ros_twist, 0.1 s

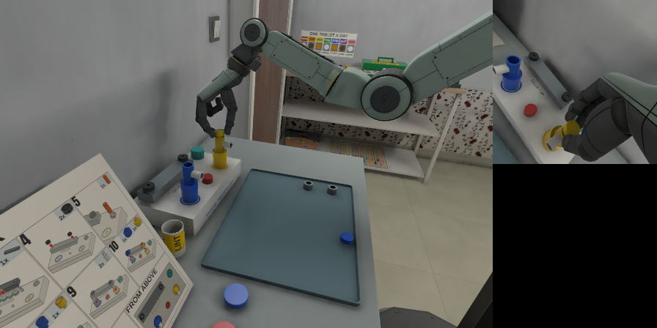R 747 -176 973, -13 5 -99, 98 16 -12, 21, tips 19 35 149, 32 74 150, 8 75 150, -14 52 67. Base. Camera 581 572 1291, 10 -87 -49, -99 -13 4

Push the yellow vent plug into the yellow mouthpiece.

twist: {linear: {x: 0.011, y: -0.002, z: -0.007}, angular: {x: 0.00, y: 0.00, z: 0.00}}
gripper: {position: 0.006}
thumb: {thumb_x: 0.000, thumb_y: 0.000, thumb_z: 0.000}
index: {index_x: 0.000, index_y: 0.000, index_z: 0.000}
middle: {middle_x: 0.000, middle_y: 0.000, middle_z: 0.000}
ring: {ring_x: 0.000, ring_y: 0.000, ring_z: 0.000}
cmd_vel: {linear: {x: 0.000, y: 0.000}, angular: {z: 0.00}}
